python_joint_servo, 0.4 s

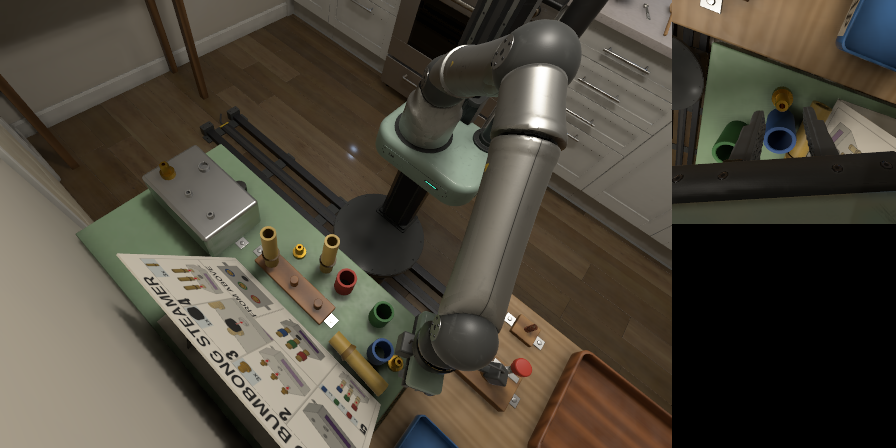R joints -38 44 -10 78 8 59 92, 564 323 84, 0 0 -100, 91 42 0, 39. Torso joints 510. Camera 759 230 713, -42 -26 -87, -68 73 11
arm.servo_j([-0.662, 0.762, -0.175, 1.360, 0.137, 1.033, 1.605])
arm.gripper.move(0.039)
torso.move(0.510)

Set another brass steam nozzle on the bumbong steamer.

arm.servo_j([-0.659, 0.768, -0.174, 1.372, 0.139, 1.015, 1.602])
